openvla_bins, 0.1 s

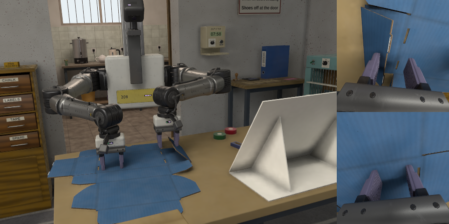R -193 180 1023, 4 97 24, -98 8 -17, 50. L -1 113 1096, 4 97 24, -98 8 -17, 50. Base. Camera 431, -3 -97 -24

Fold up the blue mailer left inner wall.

128 128 128 128 128 128 136 131 127 128 128 128 127 27 128 128 128
